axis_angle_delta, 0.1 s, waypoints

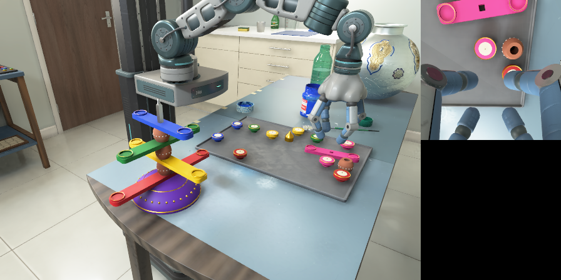R 681 -19 134, 0 0 -100, 79 -62 0, 50, tips 0 -34 157, 35 0 158, 0 34 158, -34 0 157. Base. Camera 913 -748 458, -61 66 -45, 73 68 -1

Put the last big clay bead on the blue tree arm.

position: 3.7 4.6 -5.3; rotation: 0.12 -0.47 0.88 1.3; gripper: 5.0; thumb: 0.0 0.0 0.0; index: 0.0 0.0 0.0; middle: 0.0 0.0 0.0; ring: 0.0 0.0 0.0
base: 0.0 0.0 -0.1
